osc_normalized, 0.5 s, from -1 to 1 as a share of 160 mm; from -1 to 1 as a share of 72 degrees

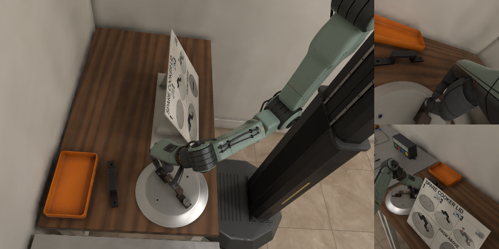R 486 161 932, 1 1 -100, 76 -65 0, 0, tips 20 42 149, 22 70 150, 8 53 89, -13 48 80. Base. Camera 499 588 1862, -9 -55 -83, -99 -3 13

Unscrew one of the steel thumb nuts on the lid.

[-0.008, -0.002, -0.054, -0.002, -0.002, -0.416, 0.99, 0.000, 0.000, 0.000, 0.000, 0.000, 0.000, 0.000, 0.000, 0.000, 0.000, 0.000, 0.000, 0.000, 0.000, 0.000]
